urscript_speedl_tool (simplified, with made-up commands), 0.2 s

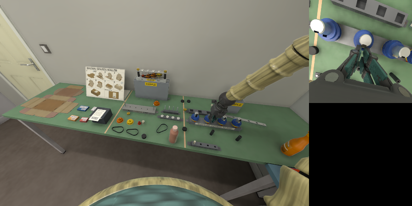R 437 603 520, 3 98 18, 98 0 -19, 8. Base. Camera 1575, 0 65 76, 100 0 0

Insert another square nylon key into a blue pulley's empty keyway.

speedl(in_tool([-0.003, 0.003, 0.025, 0.00, 0.00, 0.00]), a=5)
rq_move(240)
set_base([0.000, 0.000, 0.00])
